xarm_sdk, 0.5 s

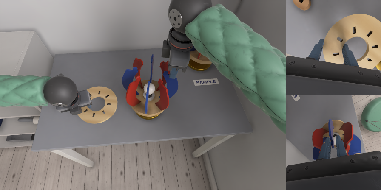R 752 94 285, 1 1 -100, -90 -43 -1, 15. L 531 364 98, 15 18 -97, 77 -63 0, 50. Base. Camera 425 -5 697, 42 28 -86, 55 -84 0
right.set_servo_cartesian([751.9, 93.5, 284.7, -179.2, 0.4, -64.6])
right.set_gripper_position(119)
left.set_servo_cartesian([531.5, 363.7, 98.3, 179.8, -13.9, 50.8])
left.set_gripper_position(385)
base.move(0.0, 0.0, 0.0)

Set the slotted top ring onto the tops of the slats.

right.set_servo_cartesian([700.4, 48.4, 261.8, -169.1, 3.1, -64.3])
left.set_servo_cartesian([536.6, 374.4, 225.3, 179.9, -13.8, 36.5])
left.set_gripper_position(310)
base.move(0.0, 0.1, 0.0)
